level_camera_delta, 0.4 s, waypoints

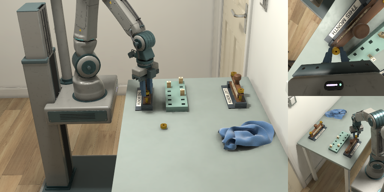R -20 737 1437, 1 100 0, 71 0 70, 25. Camera 1594, -2 47 88, 100 4 0

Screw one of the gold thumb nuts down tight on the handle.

R500500501500563501475
